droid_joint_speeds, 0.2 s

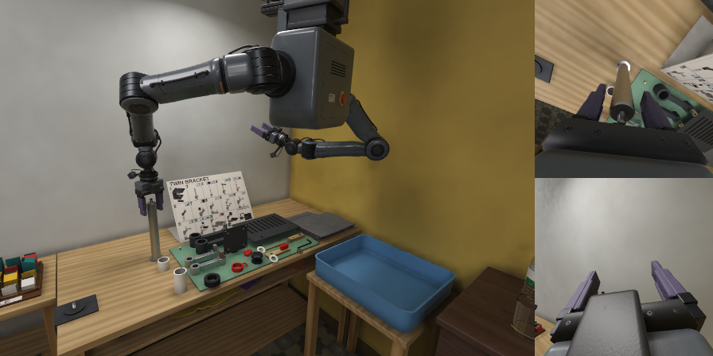R joints -44 20 -10 138 19 20 3, 376 -237 1286, 92 8 39, 6 -100 6, 94. L joints 79 35 -114 74 -58 0 -50, 528 284 979, 0 0 -100, 0 -100 0, 62. Torso joints 718. Base. Camera -407 881 1394, 53 -81 -26, -83 -55 2

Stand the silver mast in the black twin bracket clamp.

[0.00, 0.00, 0.00, 0.00, 0.00, 0.00, 0.00, 0.00, 0.00, 0.01, 0.00, 0.01, 0.00, -0.01, 0.01, 0.77, 0.000, 0.000, 0.000, 0.00]
